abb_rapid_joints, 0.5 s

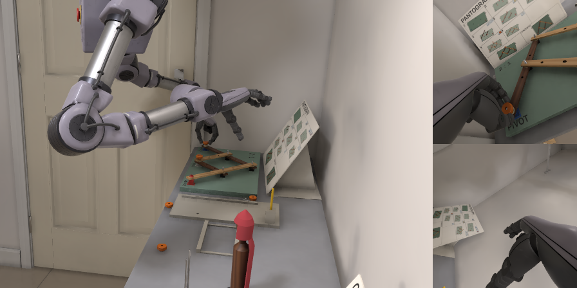R joints -35 30 140 -161 20 168, 352 -149 346, 70 8 -71, 60 48 64, 96, tips 15 -12 123, 26 105 124, 5 106 125, -16 106 122, -40 102 103. L joints 1 38 68 67 -44 -45, 422 536 59, -1 0 -100, -96 29 1, 22, tips 15 -29 124, 22 -66 125, 5 -65 125, -12 -43 56, -28 -40 51. Torso joints 579. Base. Camera -109 -1347 690, 28 91 -31, 96 -28 6
T_ROB_R: MoveAbsJ [-35.4,29.8,140.4,-161.3,20.4,168.3], vmax, fine, tool0;
T_ROB_R: g_MoveTo 96.0;
T_ROB_R: Set_thumb [15.0,-12.1,123.1];
T_ROB_R: Set_index [25.9,105.5,124.4];
T_ROB_R: Set_middle [5.0,106.4,125.3];
T_ROB_R: Set_ring [-16.1,106.2,121.7];
T_ROB_R: Set_little [-39.7,102.0,103.2];
T_ROB_L: MoveAbsJ [0.7,38.3,67.6,66.6,-44.0,-45.2], vmax, fine, tool0;
T_ROB_L: g_MoveTo 21.8;
T_ROB_L: Set_thumb [15.2,-28.8,124.2];
T_ROB_L: Set_index [22.2,-65.9,125.1];
T_ROB_L: Set_middle [5.0,-65.3,124.8];
T_ROB_L: Set_ring [-11.8,-43.3,55.6];
T_ROB_L: Set_little [-27.7,-40.2,51.2];
Set_torso [578.7];
Set_base [0.0,0.0,0.0];

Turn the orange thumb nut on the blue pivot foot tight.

T_ROB_R: MoveAbsJ [-35.4,29.7,140.3,-161.1,20.4,168.1], vmax, fine, tool0;
T_ROB_R: Set_index [25.9,105.4,124.4];
T_ROB_R: Set_middle [5.0,106.3,125.3];
T_ROB_R: Set_ring [-16.1,106.2,121.8];
T_ROB_L: MoveAbsJ [-4.4,27.7,74.2,7.9,-39.0,35.2], vmax, fine, tool0;
T_ROB_L: g_MoveTo 25.7;
T_ROB_L: Set_thumb [15.2,-27.3,124.1];
T_ROB_L: Set_index [22.2,-68.4,125.1];
T_ROB_L: Set_middle [5.0,-66.8,124.8];
T_ROB_L: Set_ring [-11.7,-42.3,57.6];
T_ROB_L: Set_little [-27.6,-39.7,52.7];
Set_base [-0.1,-0.1,0.0];
